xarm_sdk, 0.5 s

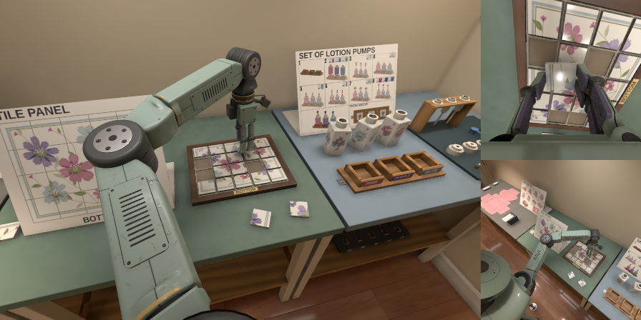R 795 -159 66, -2 0 -100, -99 -16 2, 47. Base. Camera 237 -19 512, 72 -17 -68, -23 -97 0
arm.set_servo_cartesian([795.0, -159.0, 65.8, 178.8, 0.3, -80.9])
arm.set_gripper_position(336)
base.move(0.0, 0.0, 0.0)

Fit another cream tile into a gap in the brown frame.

arm.set_servo_cartesian([831.5, -182.3, 49.5, 180.0, -0.1, -90.2])
arm.set_gripper_position(309)
base.move(0.1, -0.2, 0.0)
